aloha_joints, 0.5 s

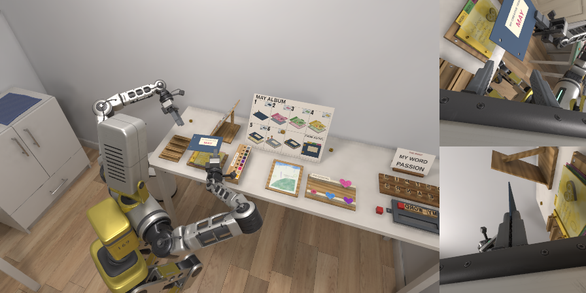R joints 118 33 -126 124 -27 -41 -136, 483 32 156, 66 75 -2, 1 -3 -100, 2. L joints -30 127 34 81 -10 84 -23, 439 253 227, -2 -76 -65, -53 -54 65, 60. Torso joints 232. Base. Camera -74 -665 1079, 46 54 -70, 75 -66 -2
[-0.526, 2.214, 0.587, 1.418, -0.176, 1.461, -0.394, 0.55, 2.056, 0.581, -2.204, 2.158, -0.471, -0.715, -2.378, 0.02, 0.232, 0.000, 0.000, 0.000]

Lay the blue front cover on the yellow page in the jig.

[-0.364, 2.378, 0.653, 1.651, -0.639, 1.415, -0.534, 0.55, 1.832, 0.389, -2.272, 2.088, -0.468, -1.047, -2.466, 0.00, 0.234, 0.000, 0.000, 0.000]
